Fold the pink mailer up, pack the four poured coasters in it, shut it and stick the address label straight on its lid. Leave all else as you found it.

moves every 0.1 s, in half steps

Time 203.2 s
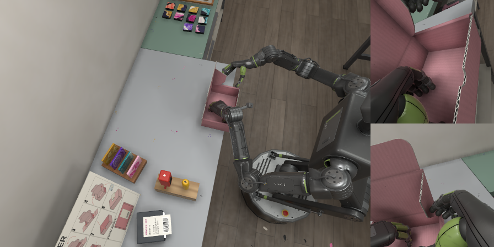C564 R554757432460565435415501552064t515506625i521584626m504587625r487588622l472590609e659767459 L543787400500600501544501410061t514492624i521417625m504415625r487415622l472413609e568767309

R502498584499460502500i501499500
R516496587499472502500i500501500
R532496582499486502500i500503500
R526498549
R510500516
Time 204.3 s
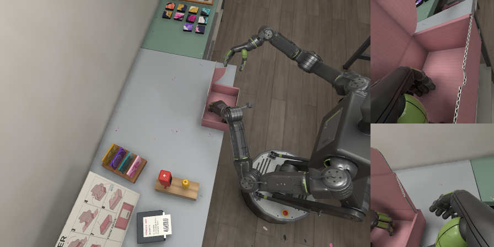C564 R559757453474564427406500533065t515506625i521587626m504587625r487588622l472590609e660761463 L543787401499600501544501410061t514492624i521417625m504416625r487415622l472413609e568767309

hold
hold
R486454513504498500500t500504500i500497500m500495500r500495500l500496500
R474408525507496499500t500509500i500491500l500490500
R460390520505496498500t500510500m500495500r500495500l500494500
R450396506505496498500t500503500i500497500m500495500r500495500l500497500
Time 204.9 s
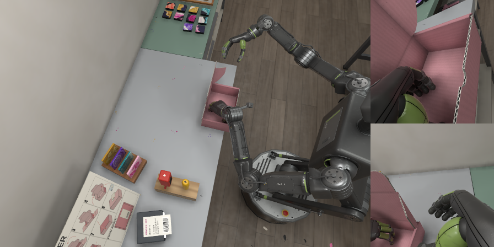C564 R554741457476566429405499531052t515513625i521579626m504582626r487583622l472581609e650750463 L543787401499600501544501410061t514492624i521418625m504416625r487415622l472413609e568767309

R440400490504496500500t500503500i500498500m500495500r500495500l500499500
R435404474504496500500t500505499i499495499m500498499
R438412455507494499500t500502500i500498500m500498500
R442424437506494501500t500506499i500496499m500497499
R456450424504494500500t500499500i500502500m500499500
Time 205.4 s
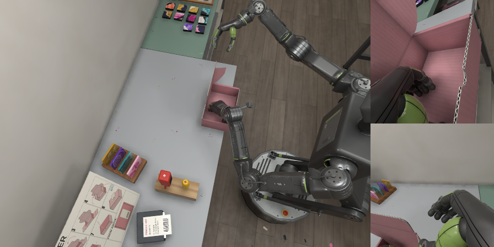C564 R540719451480570431404499527044t515518624i521576626m504578625r487578622l472580609e630726455 L543787401500600501544501410061t514492624i521418625m504416625r487415622l472413609e568767309

R470478422503496499500
R482510435502498501500
R487534451
R488544458t500499500e502538501
R490540459t500505500i500495500m500496500r500495500l500496500
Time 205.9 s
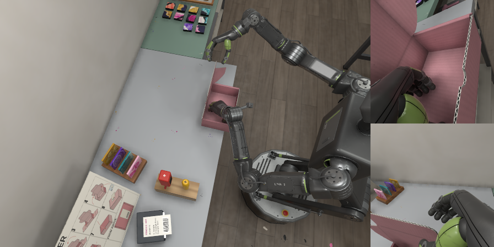C564 R533720432482571432403498524045t515517624i521577625m504577625r487578622l472580609e627731451 L543787400500600501544501410061t514492624i521417625m504416625r487415622l472413609e568767309

R495524475
R498506490i500495500m500496500r500495500l500496500
Rt500504500i500495500m500496500r500495500l500496500
Rt500503500i500495500m500496500r500495500l500496500
Rt500503500i500495500m500496500r500495500l500495500
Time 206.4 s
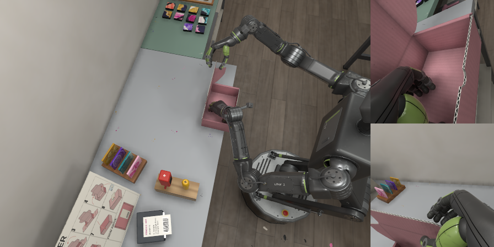C564 R532724429482571432403498524031t515523624i521569625m504570625r487570622l472574609e627734451 L543787400500600501544501410061t514492624i521417625m504416625r487415622l472413609e568767309

Rt500504500i500495500m500496500r500495500l500495500
Rt500504500i500495500m500496500r500495500l500495500
Rt500504500i500495500m500496500r500495500l501494500
Rt500504500i500495500m500496500r500495500l501494500
Rt500504500i500495500m500496500r500495500l500494500
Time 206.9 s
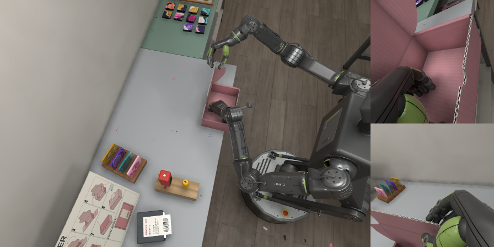C564 R532724429482571432403498524019t515529624i521562626m504564625r487562622l473565609e627734451 L543787400500600501544501410061t514492624i521417625m504416625r487415622l472413609e568767309

Rt500504500i500494500m500496500r500495500l500494500
Rt500504500i500494500m500496500r500495500l500494500
Rt500504500i500494500m500496500r500495500l500494500
Rt500505500i500494500m500496500r500495500l500494500
Rt499505500m500496500r500495500l500495500
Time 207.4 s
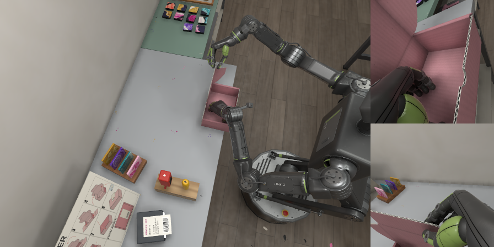C564 R532724429482571432403498524007t516534624i521554626m504559625r487555622l472557610e627734451 L543787400500600501544501410061t514492624i521417625m504416625r487415622l472413609e568767309

Rt499505500m500495500
Rt500501500m500495500
Rm500495500
Rt501509497i500493497m500500499r500498499l500496500
Rt502522492i499486495m500498498r501497498
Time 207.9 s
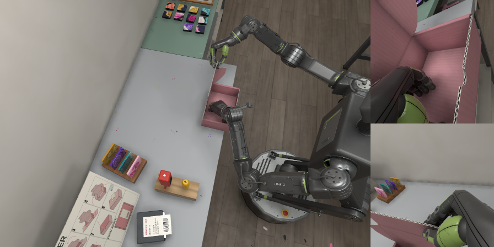C564 R532724429482571432403498524000t515536625i521551626m504552625r487552622l472552610e627734451 L543787400500600501544501410061t514492624i521417625m504416625r487415622l472413609e568767309

Rt504534484i498481491m500494496r501495498
Rt504535482i497479490m500493496r501495498
hold
Rr501494497
Rt504533483i497478489
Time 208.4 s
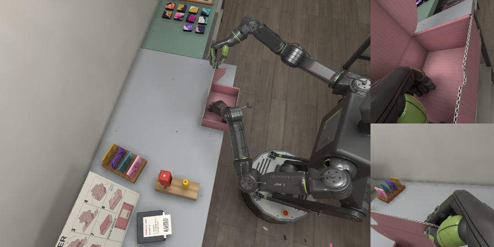C564 R532724429482571432403498524000t515540624i521551626m503552624r487552622l472549610e627734451 L543787400500600501544501410061t514492624i521417625m504416625r487415622l472413609e568767309

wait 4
R502498501
hold
hold
R512502499506500523500
R524506497512502547500
R531508496515502555500
R530512495516500557500
